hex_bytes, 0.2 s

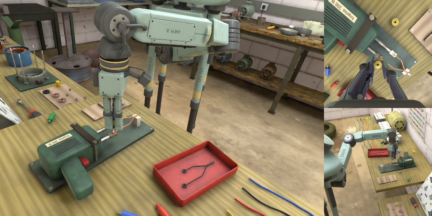R -88 344 466, 0 100 0, 2 0 100, 19. Camera 1336, 6 53 84, 99 -11 0

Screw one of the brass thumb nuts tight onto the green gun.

82982B8597E97EA5A0E59
